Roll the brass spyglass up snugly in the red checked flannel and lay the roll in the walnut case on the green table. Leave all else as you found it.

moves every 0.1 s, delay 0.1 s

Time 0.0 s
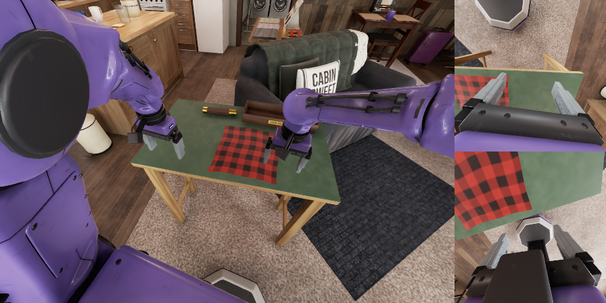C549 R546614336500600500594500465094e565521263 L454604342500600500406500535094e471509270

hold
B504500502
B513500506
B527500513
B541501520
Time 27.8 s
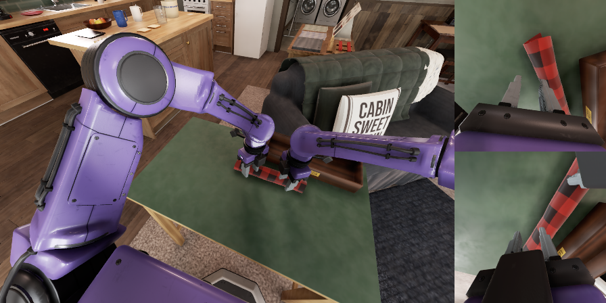C549 R554636332500600500477500597038e596543270 L523636345500600500584500554037e470528307

R508503519 L507503520
R508509520 L508509521
R505514513 L505514514
R502512506 L502512506
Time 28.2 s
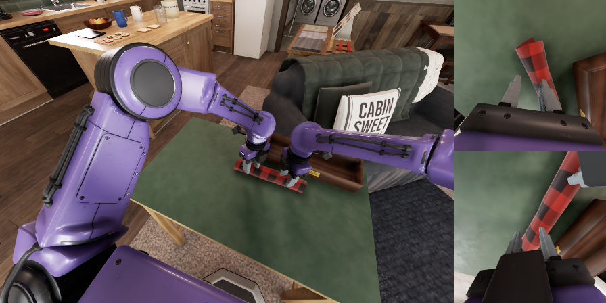C549 R556639337500600500477500597038e595546272 L525639350500600499584500554037e471532310

R501507501
hold
hold
L500505501
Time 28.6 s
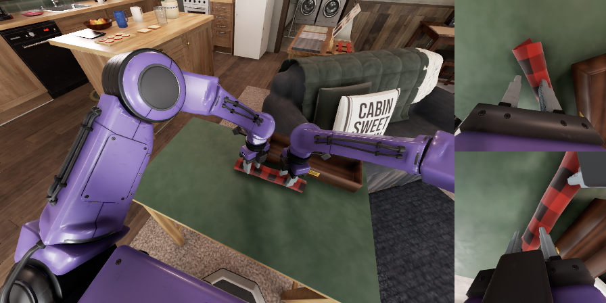C549 R557639338500600501477499597038e595547274 L526639351501600501584499554037e472533311

hold
hold
R500504499 L499504500
R501503501 L500503502
R504503508 L503503509
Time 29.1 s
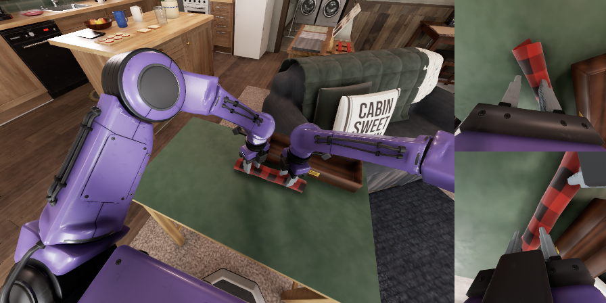C549 R557639338500600501477499597038e595547274 L526639351501600501584499554037e472533311

R508503517 L507503518
R511503525 L510503525
R512502528499501500500 L511502528
R510496523 L509496523
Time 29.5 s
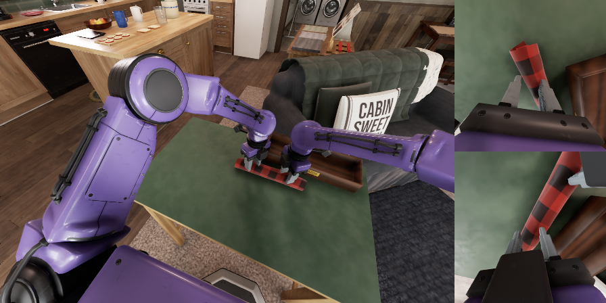C549 R559639343500600501477499597038e594550276 L528639356501600500584499554038e473538314

R505489516499502500508 L503489515500500501507
R496488509500507500500 L487485507500501500500
R488490505500513500508 L469483501500502500505
R481494504501518500500e486496506 L454485499
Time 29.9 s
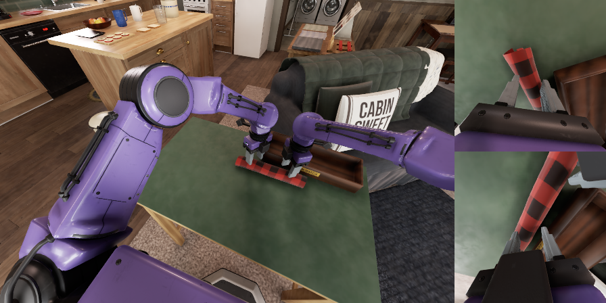C549 R560637348500600500481500598055e590550277 L527636360500600500584500554050e470537314

R479497504500521500508e484498507 L448486498500502500507
R478498505500522500500e483498507 L447488499500502500500
R479499505500522500508 L447488498500502500506
R479499504500522500500 L447488498500502501500
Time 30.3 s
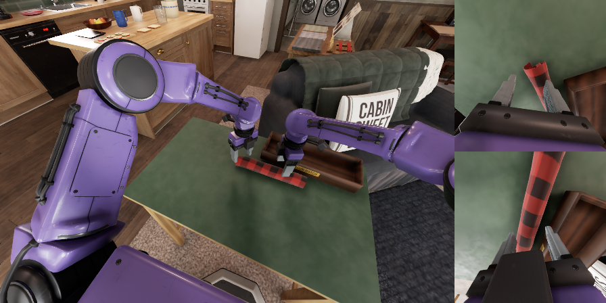C549 R555636349500600500501500600062e587549278 L514632360501600500585499552057e462531313

R479498504500522500508 L447487497499502501507
R479498505500522500500 L446487498499502501500
R480498505500521500500 L449488498499502500500
R485499503500515500500 L463492498
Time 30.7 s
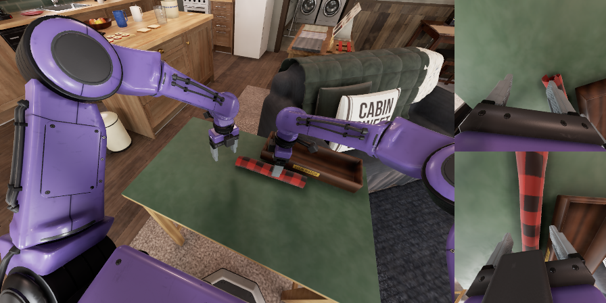C549 R547635351500600500528501596078e579548281 L494628360500600500587500550070e446524309

hold
hold
hold
hold
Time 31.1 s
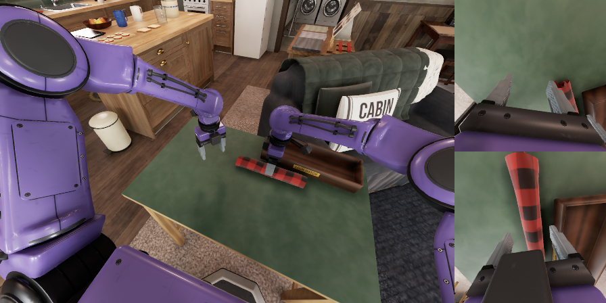C549 R544635351500600500538500593078e577548281 L487626359501600500587500549070e442523308

hold
L499500500
hold
R500501501 L499500502
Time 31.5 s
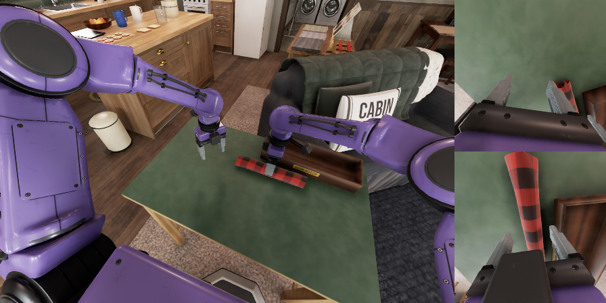C549 R544635351500600500538500593078e577548281 L487626359500600499587500549070e442523308

hold
hold
hold
hold
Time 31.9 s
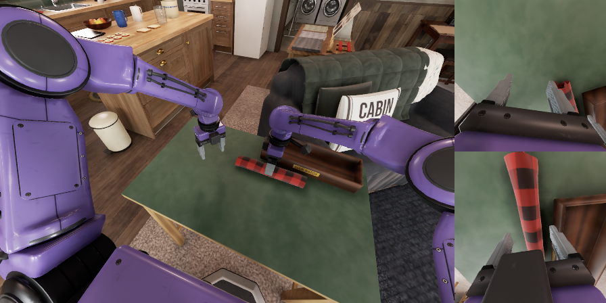C549 R544635352500600500538500593078e577548281 L487627360500600499587500549070e441523308

hold
R501512501500501500483
R502523502500502500500
R502533502
R502534501
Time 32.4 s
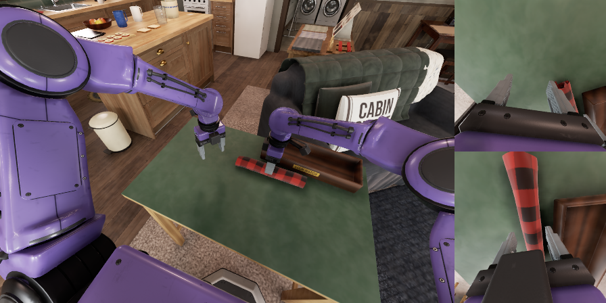C549 R544639352500600499539501592061e576551283 L487626360500600500587500549070e441523308

R501526500
hold
R500506500
hold
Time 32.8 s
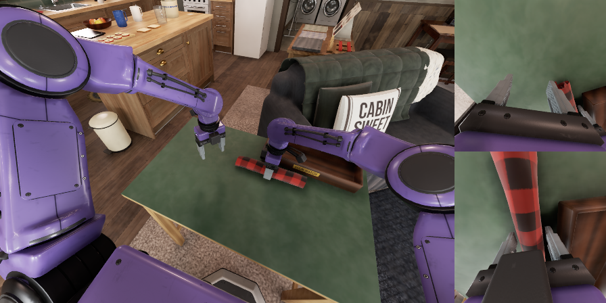C549 R545647352500600499539501592061e575555284 L487627360500600499587500549070e441523308

hold
R500500500500500500460
R500500500500500500460
R500500499500500500460
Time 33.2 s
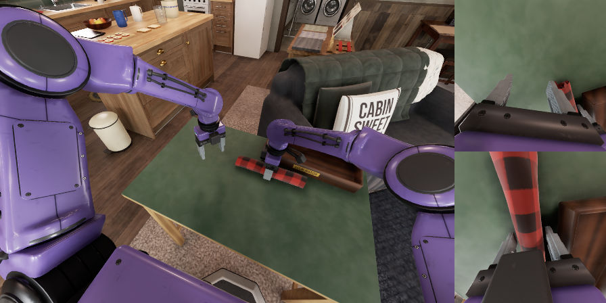C549 R544647352500600500539500592045e575555284 L487627360500600499587500549070e441523308

R500500500500500500490
R500500500500500500490
R500500500500501500490
R500497500
R500486500
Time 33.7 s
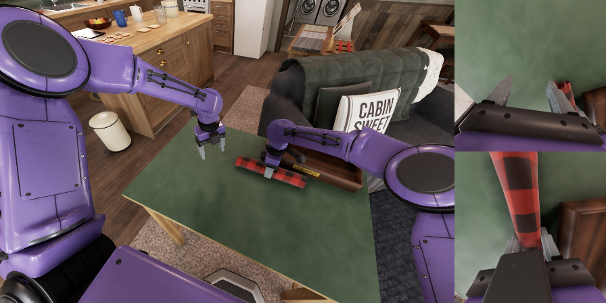C549 R544647352500600499539500592042e575555284 L487627360500600499587500549070e441523308

R501472500e505486494
R505460501e508482491
R510454503
R518455505
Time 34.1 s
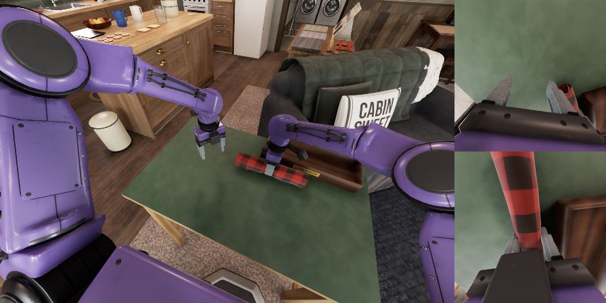C549 R545639352500600500540500592042e577550282 L487627360500600499587500549070e441523308

R526458509
R536463512501500499500
R543469514
R549477516503501499500
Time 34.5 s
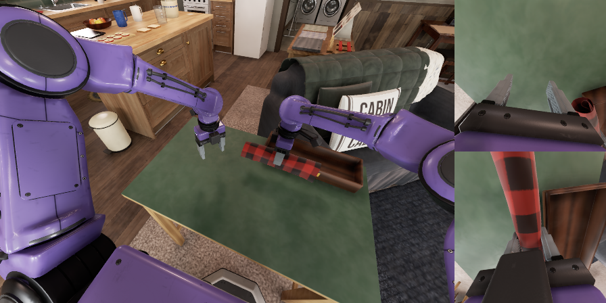C549 R553626355500600500540500592042e581546279 L487626360500600499587500549070e441523308

R554484518504502498500
R557491520505503498500
R560495521505503497500
R561497521505504497500
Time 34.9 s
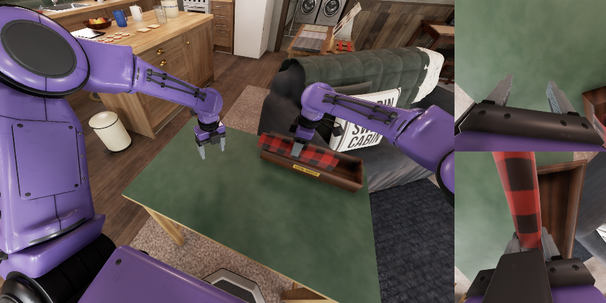C549 R570621361502600504542496591042e585548278 L487626360500600499587500549070e441523308

R558498519505503497500
R543498514
hold
hold
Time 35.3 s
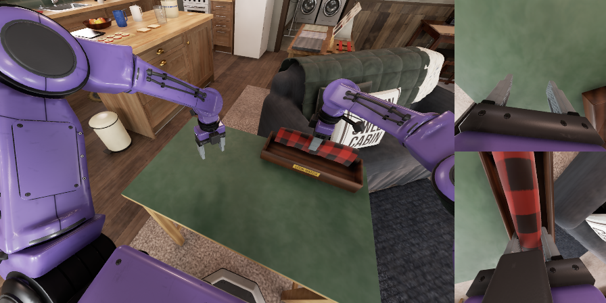C549 R587621367504600508544490589042e588553279 L487626360500600499587500549070e441523308

hold
hold
hold
hold
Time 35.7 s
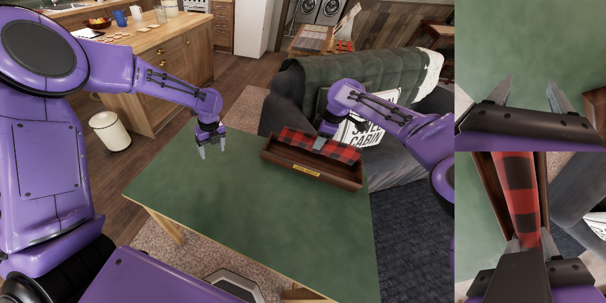C549 R589621367505599509544490589042e588553279 L487626360500600499587500549070e441523308

hold
hold
hold
R500515501
R501530502
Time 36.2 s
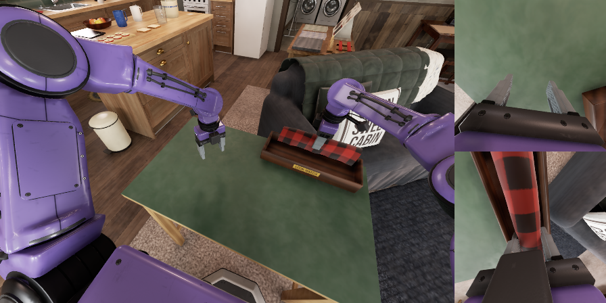C549 R588621367505599509544490589042e588553279 L487626360500600499587500549070e441523308

R501543502e502523506
R501545502
R499540498
R497534494
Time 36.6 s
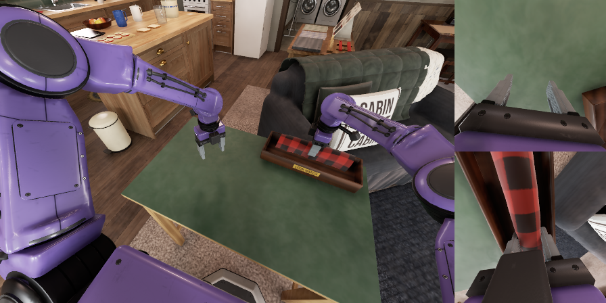C549 R589635368505600509544490589042e588561281 L487626360500600499587500549070e441523308

R495527489
R494522487
R495515489
R497509494
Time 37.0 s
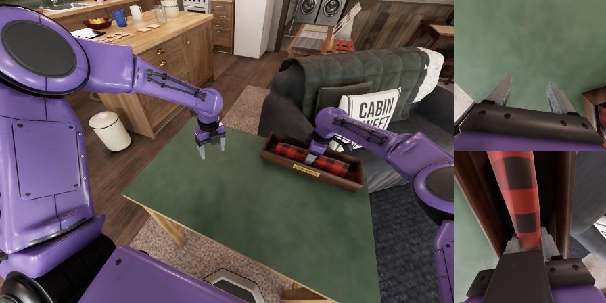C549 R587644365505599509544490589042e590561281 L487626360500600499587500549070e441523308

hold
hold
hold
R500501500500501500513
hold
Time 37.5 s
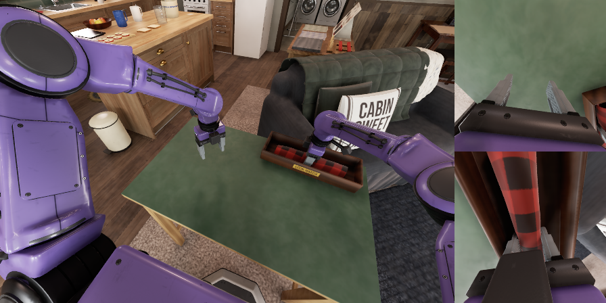C549 R587645364505599509544490589042e590561281 L487626360500600499587500549070e441523308

R500500499
hold
R500496499
R499482498
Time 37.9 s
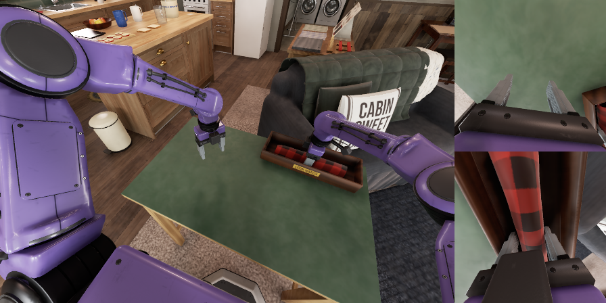C549 R587645364505599509545490589055e590561281 L487626360500600499587500549070e441523308

R497466495
R494452489
R491448481
R485448470e512454473
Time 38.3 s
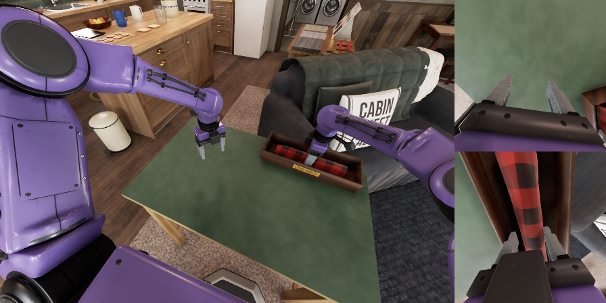C549 R586635362505599509545490589055e592551277 L487626360500600499587500549070e441523308

R481452461500499500525e514453467
R478458456
R478465456
R484477467
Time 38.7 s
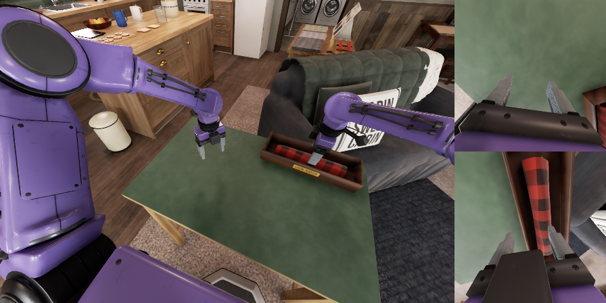C549 R580620351505599510544489589080e595537266 L487626360500600499587500549070e441523308

hold
R496497493
hold
hold
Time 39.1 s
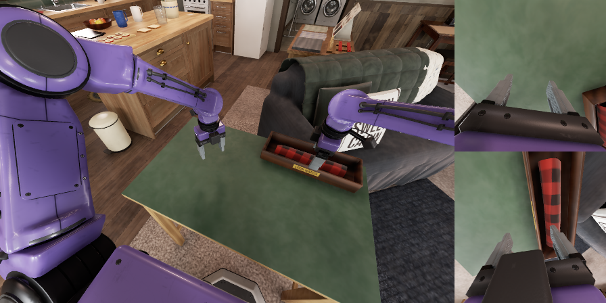C549 R577615345505599510544489589080e596533263 L487626360500600499587500549070e441523308

hold
hold
hold
hold
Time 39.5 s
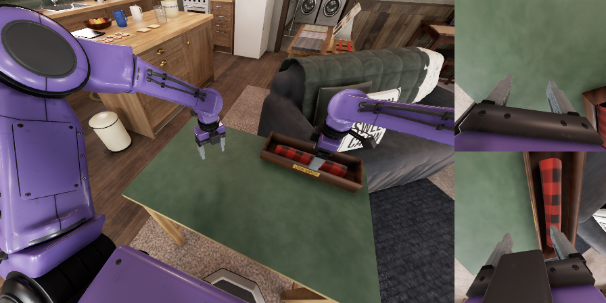C549 R577615345505599509544489589080e596533263 L487626360500600500587500549070e441523308

hold
hold
hold
hold
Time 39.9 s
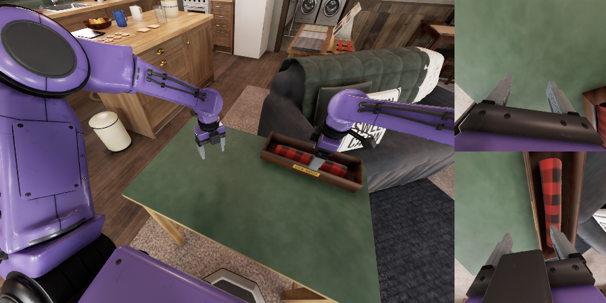C549 R577616344505599509544490589080e596533263 L487626360500600499587500549070e441523308

hold
hold
hold
hold
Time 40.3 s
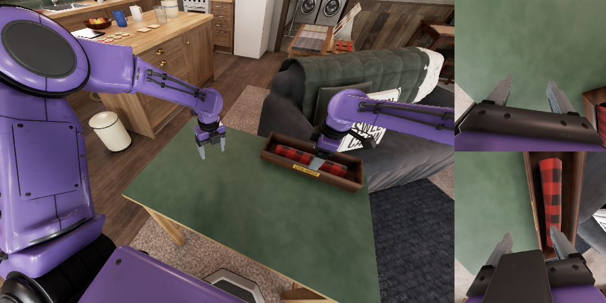C549 R577616344505599509544490589080e596533263 L487626360500600499587500549070e441523308

done
